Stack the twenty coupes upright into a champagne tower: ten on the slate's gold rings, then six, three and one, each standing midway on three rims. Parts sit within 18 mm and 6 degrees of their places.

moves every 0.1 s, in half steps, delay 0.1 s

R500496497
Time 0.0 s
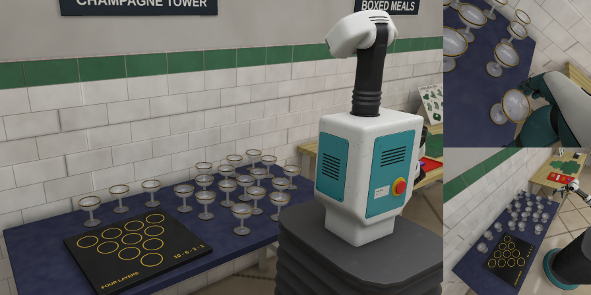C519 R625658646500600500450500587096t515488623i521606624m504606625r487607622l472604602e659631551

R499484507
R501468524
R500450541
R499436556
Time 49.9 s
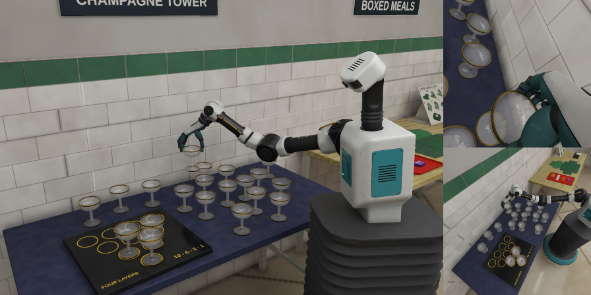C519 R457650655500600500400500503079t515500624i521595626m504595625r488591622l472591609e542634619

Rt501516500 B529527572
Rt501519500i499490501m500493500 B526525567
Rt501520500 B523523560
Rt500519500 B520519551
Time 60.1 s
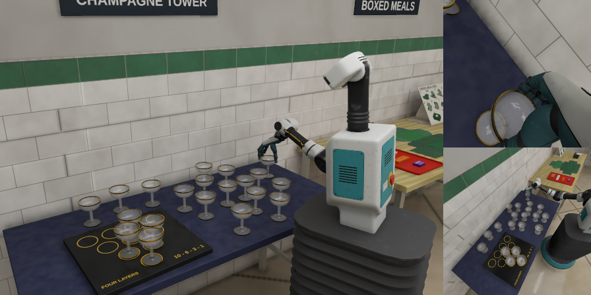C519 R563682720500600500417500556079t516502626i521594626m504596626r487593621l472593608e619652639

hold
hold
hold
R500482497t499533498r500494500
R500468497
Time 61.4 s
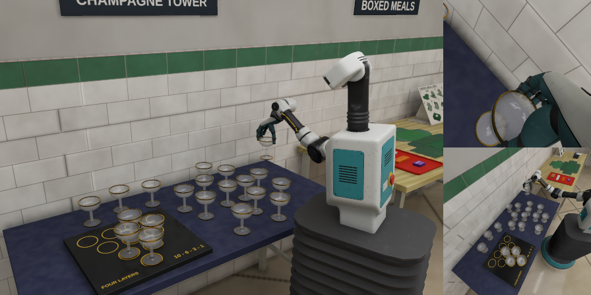C519 R558652722500600500425500566078t515501626i521593626m504595626r487592622l472593608e607638643

R490458500
hold
hold
R503496497
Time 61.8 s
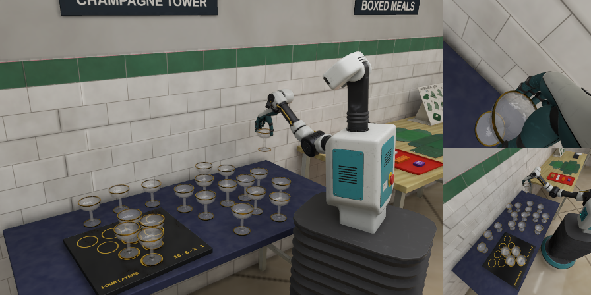C519 R557645723500600500429500570078t514501626i521593626m504595626r487592622l472593608e604635643

hold
B500505504
B499515512
B497526522
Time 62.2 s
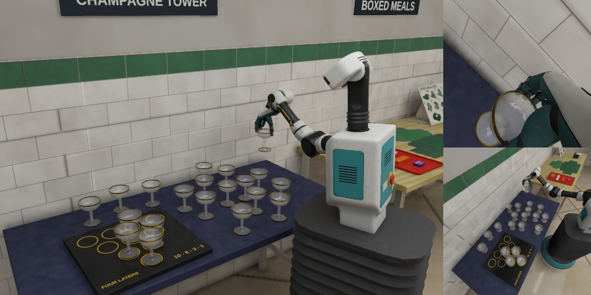C519 R555646722500600500428500570078t514501626i521593626m504595626r487592622l472593608e601635641

B496535530
B496544538
Rt501533499 B495552544
B494558549
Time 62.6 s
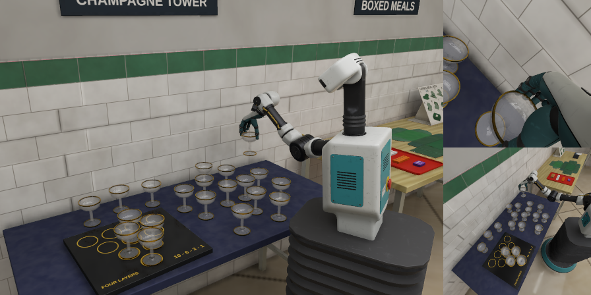C519 R532645704500600500423500564078t514501626i521593626m504595626r487592622l472593608e586635629

B493562553
B492565556
B491567558
B491569559
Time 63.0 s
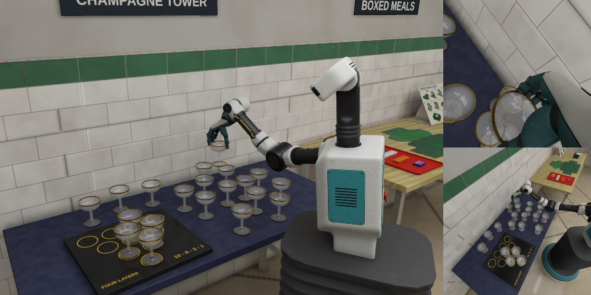C519 R488645660500600500413500549078t514501626i521593626m504595626r487592622l472593608e551635591

B492565556
B493562553
B494557549
B494551544
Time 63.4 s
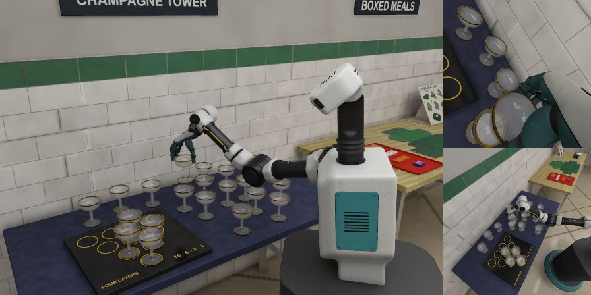C519 R455645612500600500406500534078t514501626i521593626m504595626r487592622l472593608e530635557

B495542537
Rt502532499m500489499r501494500 B497533528
B498524520
R502498501499500502500 B499513511
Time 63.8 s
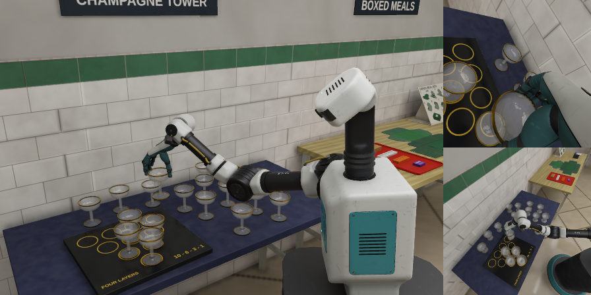C519 R439645580500600500403500524078t515501626i521593626m504595626r487592622l472593608e520635536

hold
hold
hold
hold
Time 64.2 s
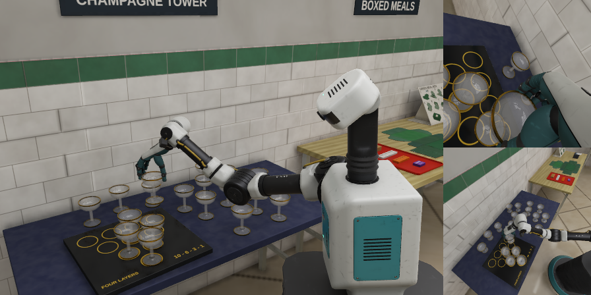C519 R437646578500600500403500523078t516501626i521593626m504595625r487592622l472593608e519635535

hold
Rt499532499i498480500
hold
hold
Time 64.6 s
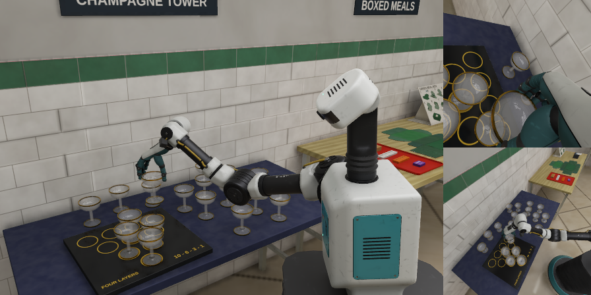C519 R437645577500600500403500523078t515501626i521593626m503595625r487592622l472593608e519635534

hold
hold
R505510504500502500500
R505526509
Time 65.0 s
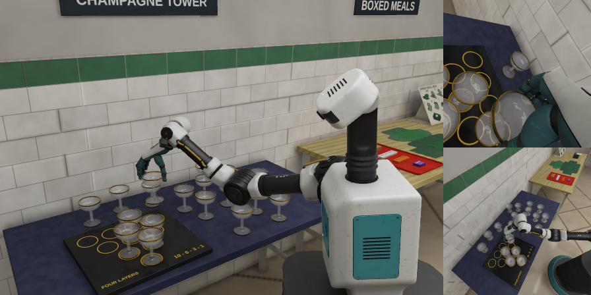C519 R437646577500600500403500523078t515501626i521593626m503595625r487592622l472593608e520636535

R502546510500504500500
R502558504502508501500
R498572493502508501500t498532499r502494500
R494576485502508501500
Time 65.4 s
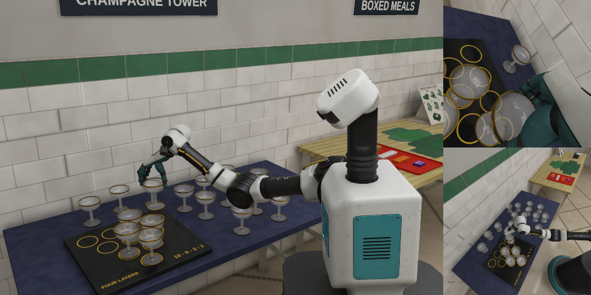C519 R437657579499600500404499527078t515501626i521593626m503595625r487592622l472593608e523642534

R494568482
R497558482500504500500
R500546487
R502536491
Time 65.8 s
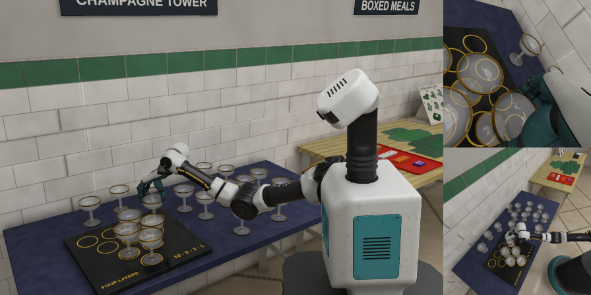C519 R436672576499600500405499531078t514501626i521593626m503595625r488592622l472593608e525649531

R501522496
R501512498t499524501i499485501m501492500r501495500l500499501
Rt500508501i500495501m500497500r500498500l500500501
Rt500499500i500501500m500501500r500501500l500501500
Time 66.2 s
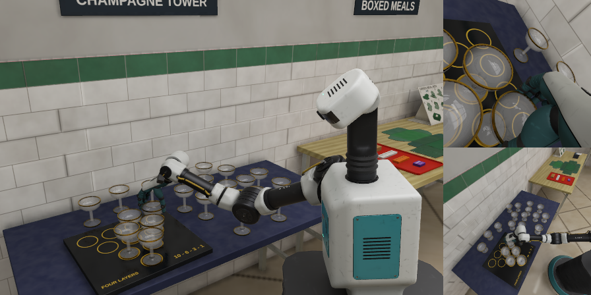C519 R436677576499600500405499531079t514500626i521593626m503595625r488592622l472593608e526651531

R503496497t500498500i500503500m500504500r500504500l500503499
Rt500496500i500505500m500505500r500505500l500506497
Rt500492498i500508499m500511500r500514500l500511495
Rt501492498i500507499m500508500r500512500l500508496
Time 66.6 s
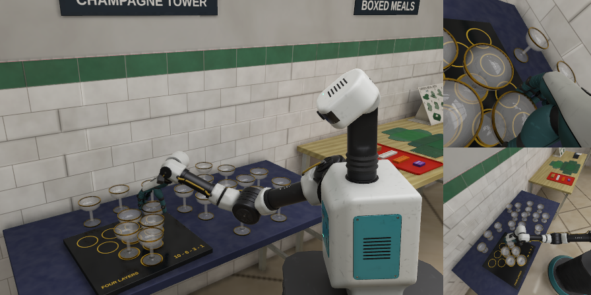C519 R436677576499600500405499531088t514496625i521598626m503599625r488596622l472595607e526651530

Ri500506499
Rm501501500l499505497
hold
Rt500499500l500502499
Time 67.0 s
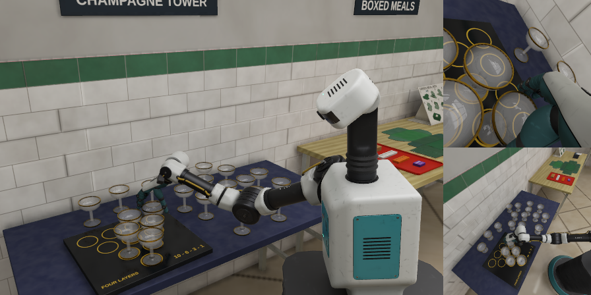C519 R436677576499600500405499531096t515489623i521604625m504606626r488607622l472603603e526651530

hold
hold
hold
R504482498
R503466500
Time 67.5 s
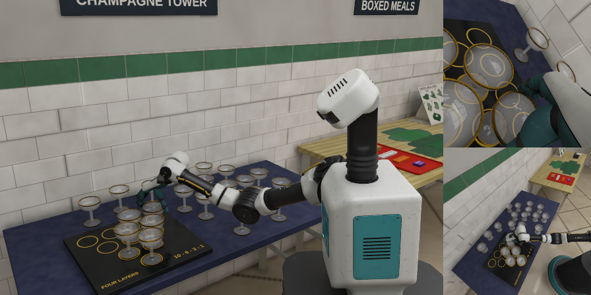C519 R436677576499600500405499531096t515488623i521604625m504606626r488607622l472605602e526650531

R503454500500496500500
R504452498500490500500
R504460498500484500500
R504474498500482500500
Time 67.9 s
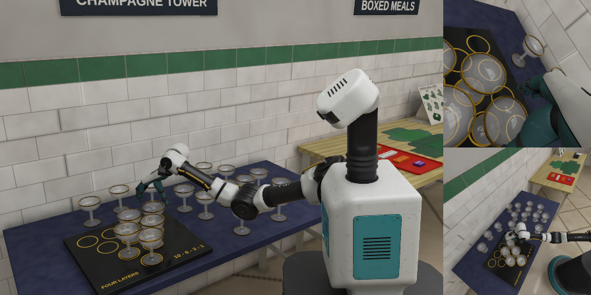C519 R436668576499600500403499524096t515488623i521604625m504606626r488607622l472605602e525647532

R504486498500488500500
hold
hold
hold
B500500497
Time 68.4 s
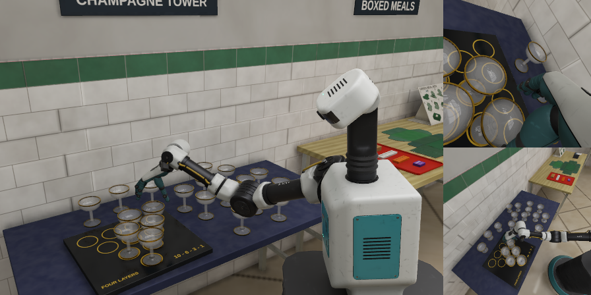C519 R436667576499600500402499519096t515488623i521604625m504606626r488607622l472605602e524645533

B500499489
B499497476
R504496501 B498496464
B497495452
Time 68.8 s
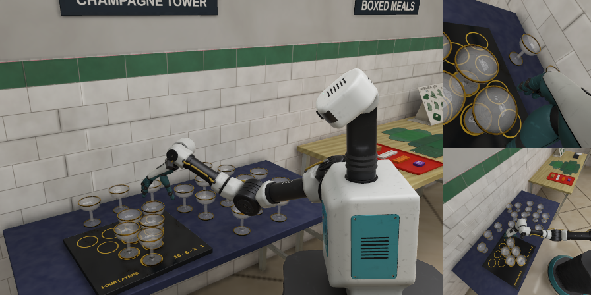C519 R446667586500600500403500525096t515488623i521604625m504606626r488607622l472605602e531645538

B497494443
B497493435
B496493429
B496493425
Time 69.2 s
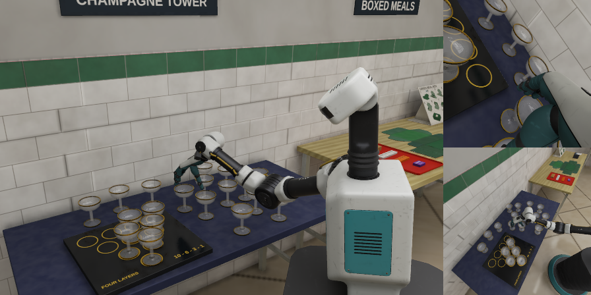C519 R478667613500600500410500543096t515488623i521604625m504606626r488607622l472605602e552645550

B496492423
B496492424
B496493426
B496493430
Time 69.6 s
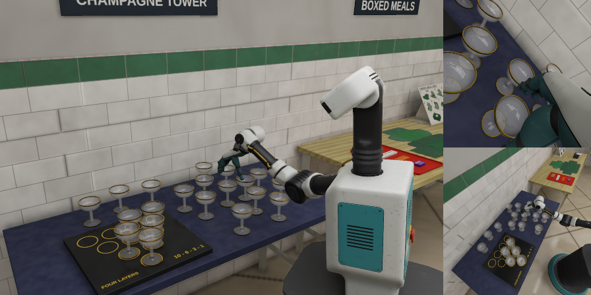C519 R522667637499600500422499563096t515488623i521604625m504606626r488607622l472605602e580645558

B497493436
B497494445
B498496455
B498497466
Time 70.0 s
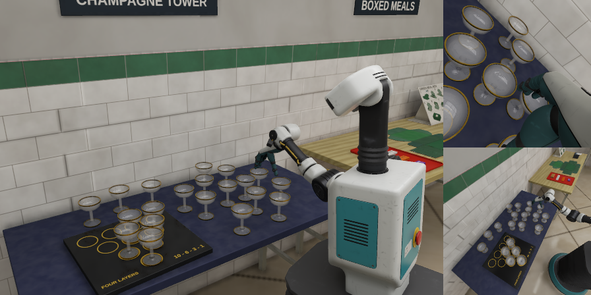C519 R558667647499600500434499575096t515488623i521604625m504606626r488607622l472605602e602645559

B499498478
R498496496
hold
hold
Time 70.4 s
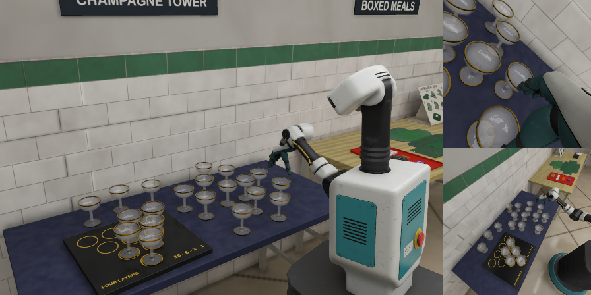C519 R566667648499600500437499578096t515488623i521604625m504606626r488607622l472605602e607645559

hold
hold
hold
hold
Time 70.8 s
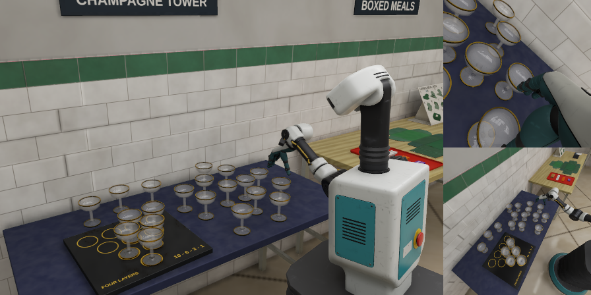C519 R566667648500600500437499578096t515488623i521604625m504606626r488607622l472605602e607645559

hold
R507518495
R514540496500498500500
R514554496
R508554496
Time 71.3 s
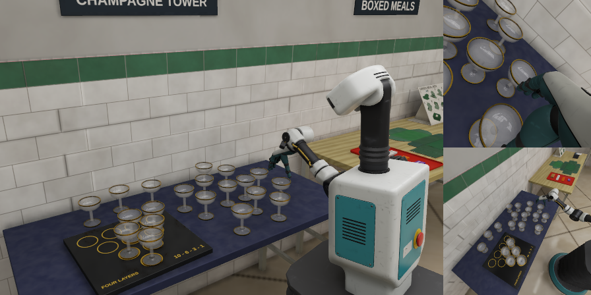C519 R568673648500600500436500577096t515488623i521604625m504606626r488607622l472605602e609649558

R504544495
R501528496t500507502i500495501m500494500r500494500l500496502
R500512497t500513502i500488501m500488500r500488500l500491505
R500502497t500513501r500489500
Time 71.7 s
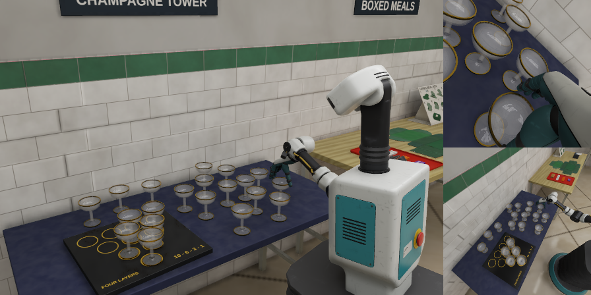C519 R569682648500600500436500577096t515491624i521600626m504603626r488604622l472602603e610651556

R501498496t500507500m500496500r500496500l500494503
Rt500497500i500508499m500496500r500496500
Rt500510503i499496501r500496500l500498501
Rt500523502i499487502m500491500
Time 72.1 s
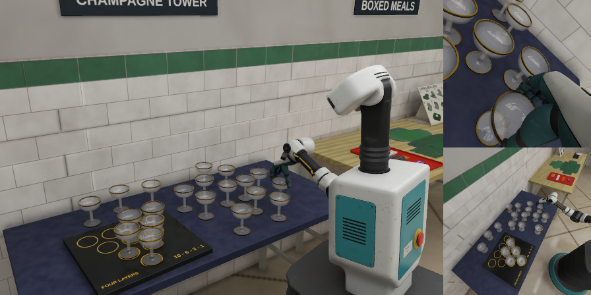C519 R569682648500600500436500577086t515496625i521599626m504595625r488595622l472595607e610651556

Rt501539501i499477501m500491500
R500496497i500483500m500489499
R500494497i500482500m500488499r500495500l500499500
R500480497r500494500
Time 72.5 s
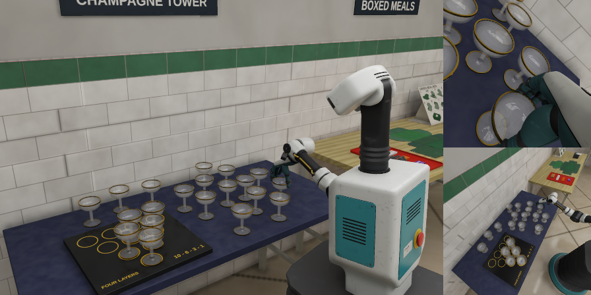C519 R569682648500600500436500577079t515501626i521594626m504595625r488593622l472594608e610651556

R500462497t500533499m501487499
R498438496
R492422494500504500500
R477408487500514500500
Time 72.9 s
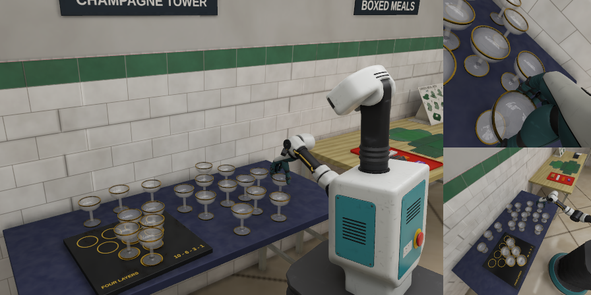C519 R568674648500600500437500577079t516501626i521594626m504595625r487592622l472593608e609648558

R461404479500524500500
R444408470500532500500
R435418466500536500500
R425436455500536500500i499481501r501494500
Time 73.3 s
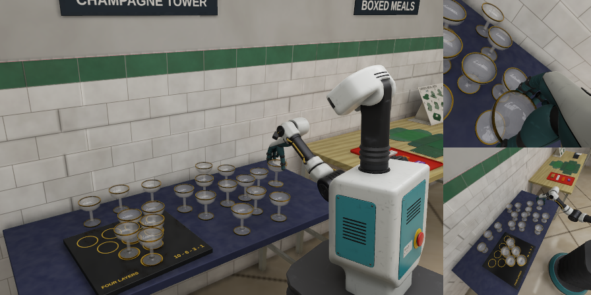C519 R559655644499600500453499588078t516501626i522594626m504595625r487592622l472593607e596644557

R420452449501534498500
R425464450501532498500
R437474457500526500500
R464486474498514499500t498532500
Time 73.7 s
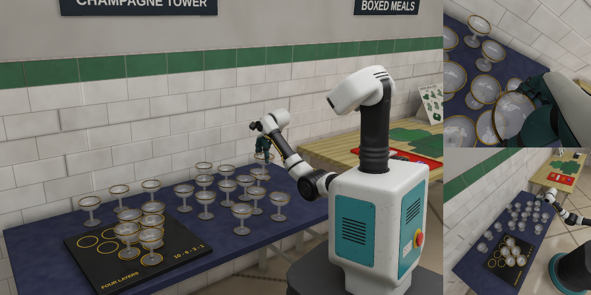C519 R543646634500600501476499597079t516501626i522594626m504595625r487592622l472593607e579641550

hold
hold
hold
hold
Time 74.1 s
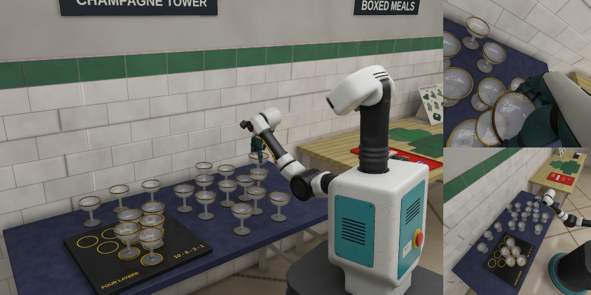C519 R540645632500600500480500598079t514500626i522594626m504595625r487592622l472593607e577640550

B504505507
B511513518
B519523531
B525532543
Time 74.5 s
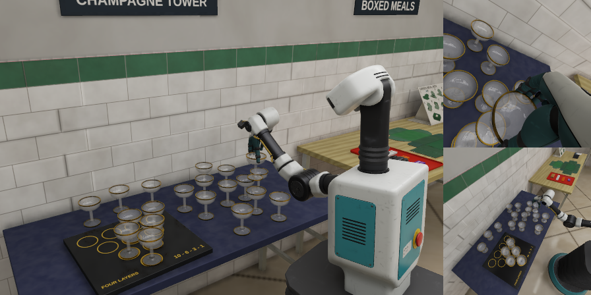C519 R530645630500600500476500597079t514500626i522594626m504595625r487592622l472593607e565640548

B530540553
Rt501533500i498482501r502495500 B535547562
B538551568
R501494496 B538552569
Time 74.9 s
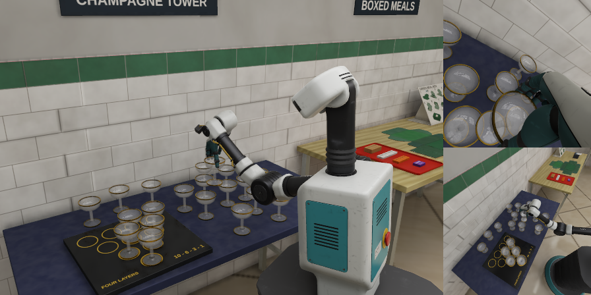C519 R477645612500600500460500592079t515500626i521594626m504595625r488592622l472593607e524640536

B538552569
B536550566
B534545561
B530540555
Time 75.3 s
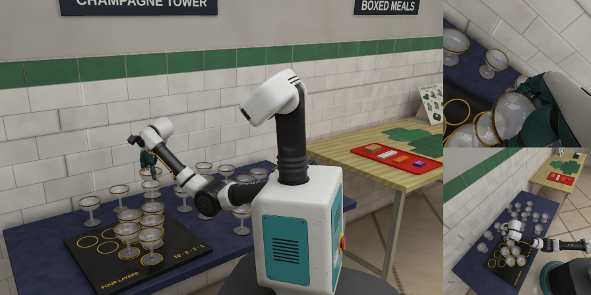C519 R420645580500600500443500582079t515500626i521594626m504595625r488592622l472593607e482640516

B525533545
B519524533
B512515521
hold
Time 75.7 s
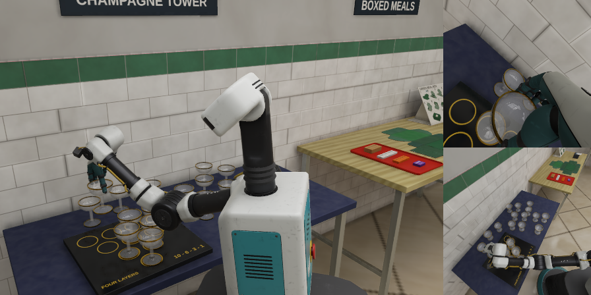C519 R388645554500600500433500574079t515500626i521594626m504595625r488592622l472593607e462640502

hold
hold
hold
hold
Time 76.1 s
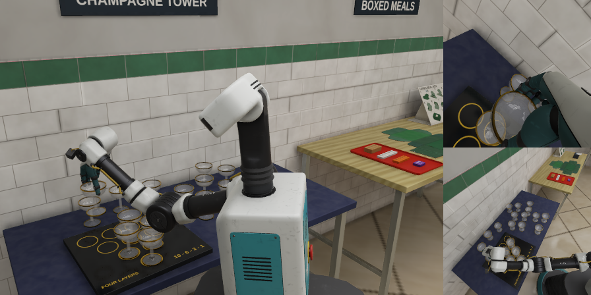C519 R389645554500600500432500574079t515500626i521594626m504595625r488592622l472593607e462640502

hold
hold
hold
hold
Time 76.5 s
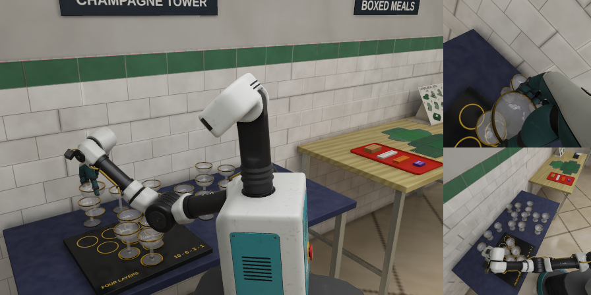C519 R387645553500600500432500574079t515500626i521594626m504595625r488592622l472593607e461640501

hold
R503498497
R505512491500504500500t501532500m500487500r501494500
R510528485500508500500
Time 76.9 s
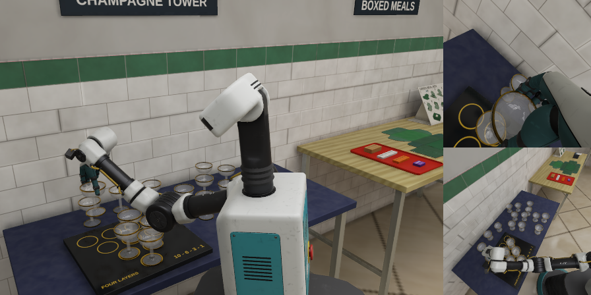C519 R388646553500600500433500574079t515500626i521594626m504595625r488592622l472593607e462641501

R513544480500510500500
R519558477500514500500r501496500
R524570476500516500500
R528574479500516500500
